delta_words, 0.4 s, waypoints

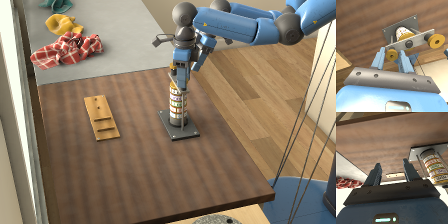R 91 895 1683, -43 89 -16, 34 0 -94, 60. L 52 820 1428, 0 100 0, 26 0 97, 39. Base. Camera 1028, 0 55 83, 100 0 0

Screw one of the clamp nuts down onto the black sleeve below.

R right 0 tipaway 0 L down 1 cw 26 close 39 B500500500
